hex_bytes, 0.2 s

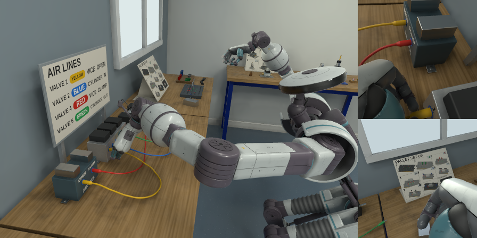R 327 325 1574, -46 79 -41, -68 -1 74, 8, tips 24 38 133, 26 78 135, 9 55 93. L -260 611 958, -45 78 44, 15 -43 89, 0, tips 22 -43 132, 27 -73 134, 9 -55 88. Base. Camera 657, 2 41 91, 100 -5 0

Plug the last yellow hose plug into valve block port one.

800800800800800800EE8800800800800800800800800800800800800800800800EF082081C8007FE7F07F580081282B800800800
